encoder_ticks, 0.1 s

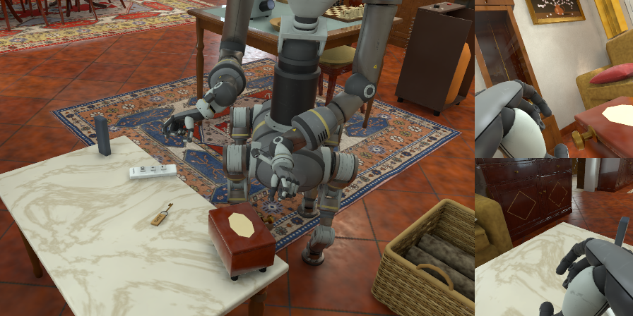R joints -8 6 2 119 -47 -70 137, 419 -366 221, 66 -23 -72, -33 -95 0, 24, tips 13 14 90, 13 64 91, 6 37 62, -8 34 56, -18 33 50. L joints 34 2 -65 62 -81 -61 136, 567 -68 140, 69 -22 -69, -71 -35 -61, 23, tips 13 -15 90, 13 -64 91, 5 -37 62, -8 -34 56, -18 -33 50. Torso joints 168. Camera 1453 -148 819, -85 -3 -53, -6 100 5
1959,2121,2075,3401,1514,1252,3608,24,13,14,90,13,64,91,6,37,62,-8,34,56,-18,33,50,2434,2066,1303,2756,1130,1353,3599,23,13,-15,90,13,-64,91,5,-37,62,-8,-34,56,-18,-33,50,168

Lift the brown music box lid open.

1960,2121,2075,3408,1515,1250,3606,23,13,14,90,13,64,91,6,37,62,-8,34,56,-17,33,50,2473,2033,1286,2665,1129,1356,3652,24,13,-14,90,13,-65,91,5,-37,63,-9,-34,56,-17,-33,50,166
